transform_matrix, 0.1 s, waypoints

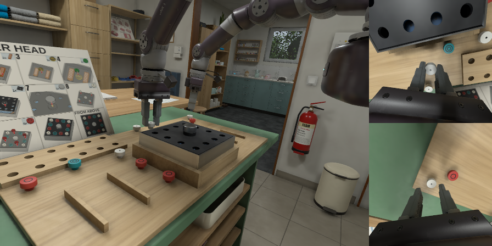R 627 -216 77, 8 5 -100, -58 81 0, 38. L 558 97 76, 0 -1 -100, 40 92 -1, 24. Base. Camera 121 534 262, 56 -78 -28, -80 -60 9
right matrix: -0.810 -0.582 0.077 0.627 -0.579 0.813 0.053 -0.216 -0.094 -0.002 -0.996 0.077; gripper: 0.038
left matrix: -0.917 0.399 0.004 0.558 0.399 0.917 -0.010 0.097 -0.007 -0.008 -1.000 0.076; gripper: 0.024
base: 0.000 0.000 0.000

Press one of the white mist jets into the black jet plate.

right matrix: -0.814 -0.576 0.079 0.627 -0.573 0.818 0.058 -0.217 -0.098 0.002 -0.995 0.077
left matrix: -0.913 0.409 0.001 0.542 0.409 0.912 -0.011 0.102 -0.005 -0.009 -1.000 0.104; gripper: 0.012
